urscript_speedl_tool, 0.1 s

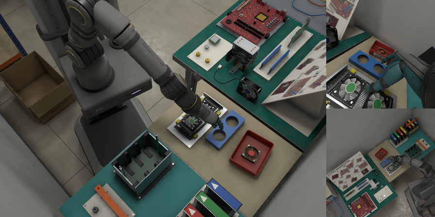R 135 853 438, 22 95 24, 72 1 -70, 50, tips 13 -4 104, 13 82 105, 6 36 62. Base. Camera 924, -3 87 49, 100 3 0

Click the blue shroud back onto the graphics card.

speedl(in_tool([0.043, 0.086, 0.049, 0.02, -0.02, -0.01]), a=5)
rq_move(96)
set_thumb([0.000, 0.000, 0.000])
set_index([0.000, 0.000, 0.000])
set_middle([0.000, 0.000, 0.000])
set_base([0.000, 0.000, 0.00])
